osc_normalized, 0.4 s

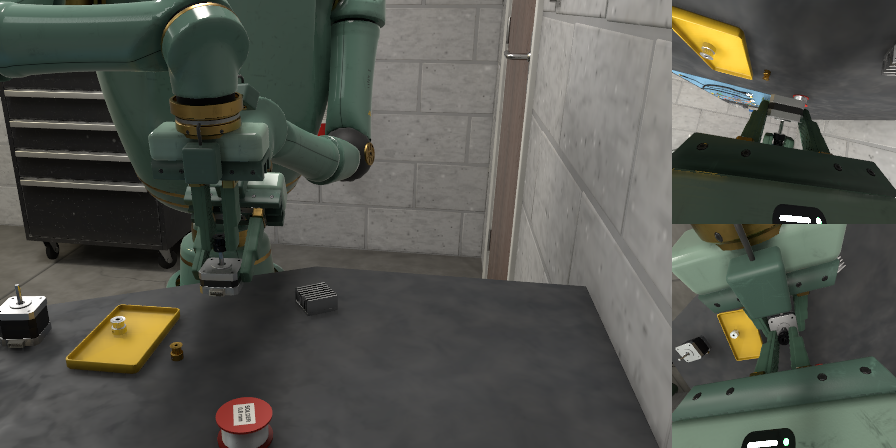R 500 -131 117, -7 4 -100, 49 87 1, 15. L 495 -128 79, 71 -41 -58, 49 87 -1, 42. Camera 1116 -278 358, -85 39 -34, 42 91 0

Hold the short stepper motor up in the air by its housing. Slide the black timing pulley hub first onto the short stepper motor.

[0.000, -0.005, -0.064, 0.000, 0.000, 0.000, 0.99, 0.002, 0.002, -0.004, 0.000, -0.006, 0.014, 0.43]
